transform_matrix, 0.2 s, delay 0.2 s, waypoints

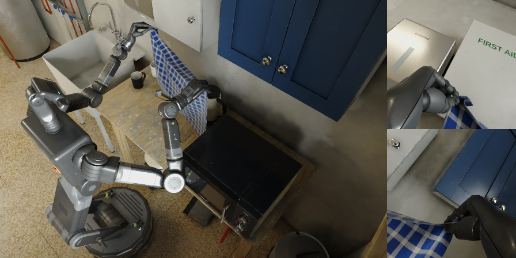R 577 -306 1355, 82 -4 -57, 57 -8 82, 0, tips 15 45 125, 22 53 126, 2 52 126, -13 47 122, -28 49 110. L 722 233 1353, 74 -65 14, -39 -59 -70, 0, tips 17 -40 125, 22 -52 126, 5 -45 124, -13 -47 122, -27 -49 109. Camera -132 -910 2261, 44 42 -80, 68 -73 0
right matrix: 0.077 0.567 0.820 0.577 0.996 -0.076 -0.041 -0.306 0.039 0.820 -0.570 1.355; gripper: 0.000; thumb: 0.015 0.045 0.125; index: 0.022 0.053 0.126; middle: 0.002 0.052 0.126; ring: -0.013 0.047 0.122; little: -0.028 0.049 0.110
left matrix: -0.542 -0.391 0.744 0.722 -0.471 -0.592 -0.654 0.233 0.696 -0.705 0.137 1.353; gripper: 0.000; thumb: 0.017 -0.040 0.125; index: 0.022 -0.052 0.126; middle: 0.005 -0.045 0.124; ring: -0.013 -0.047 0.122; little: -0.027 -0.049 0.109

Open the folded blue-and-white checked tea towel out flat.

right matrix: 0.074 0.571 0.818 0.583 0.996 -0.083 -0.033 -0.310 0.049 0.817 -0.574 1.337; thumb: 0.020 0.081 0.104; index: 0.019 0.029 0.115; middle: 0.005 0.040 0.120; little: -0.027 0.050 0.109
left matrix: -0.544 -0.390 0.743 0.730 -0.470 -0.591 -0.655 0.231 0.695 -0.706 0.138 1.335; thumb: 0.020 -0.078 0.104; index: 0.019 -0.028 0.114; middle: 0.005 -0.038 0.119; ring: -0.013 -0.048 0.122
